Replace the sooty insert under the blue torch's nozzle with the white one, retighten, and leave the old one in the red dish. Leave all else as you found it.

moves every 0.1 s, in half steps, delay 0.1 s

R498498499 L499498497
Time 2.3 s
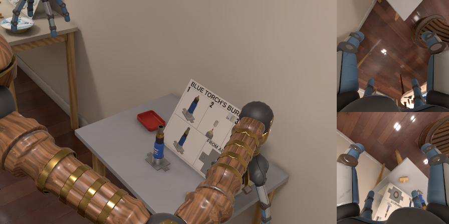C535 R566710450500600500439500579195t500390679i609500679m500609679r391500679e510650363 L389667631500600500561500421195t500610679i610500679m500390679r390500679e288617611

B504496500
B513487500
R503502497 B523477500
B528472501
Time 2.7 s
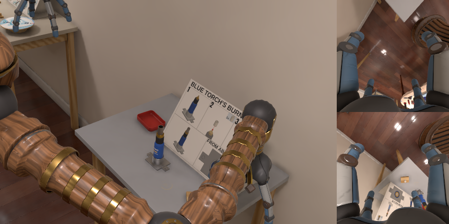C535 R569708450501600500439501579195t500390679i609500679m500609679r391500679e513650363 L392667631501600500561499421195t500610679i610500679m500390679r390500679e291617611

B526475500
B517484500
hold
L470498501
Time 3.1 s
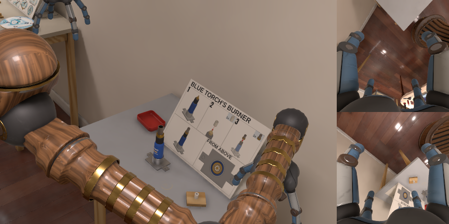C535 R587712448499600500439499579195t500390679i609500679m500609679r391500679e527650361 L410667629499600500561501421195t500610679i610500679m500390679r390500679e306617610

hold
hold
hold
hold
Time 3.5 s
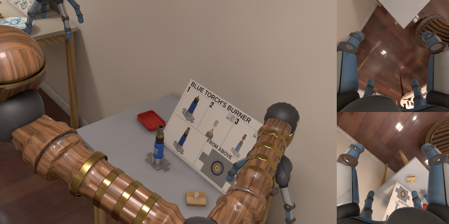C535 R582709449500600500438500579195t500390679i609500679m500609679r391500679e527650361 L404668630500600500561500421195t500610679i610500679m500390679r390500679e305617609

hold
hold
hold
hold
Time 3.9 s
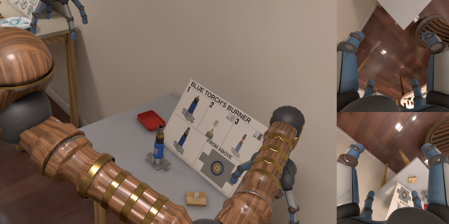C535 R584710448500600500439500579195t500390679i609500679m500609679r391500679e527650361 L407667629500600500561500421195t500610679i610500679m500390679r390500679e305617609

L506502494500508500500t500495500i495500500m500505500r505500500e511482506
L524506485500516500500t500489500i489500500m500511500r511500500e521460507
L535508476500522500500t500489500i488500500m500512500r512500500e530470512
L542508470500528500500t500491500i489500500m500511500r511500500
